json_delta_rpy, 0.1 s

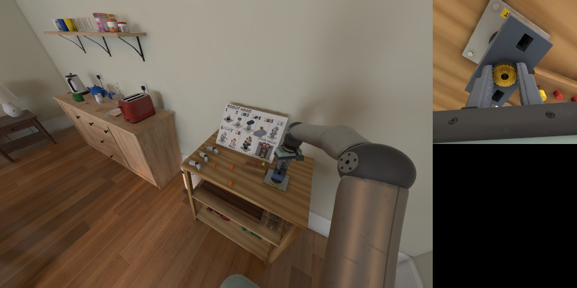R 628 158 919, 0 0 -100, -61 79 0, 27. Base. Camera 7 193 1486, 67 39 -63, 51 -86 0

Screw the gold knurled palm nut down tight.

{"arm": {"rotation": {"roll": 0.0, "pitch": 0.0, "yaw": 4.5}, "grip": 0.35}}
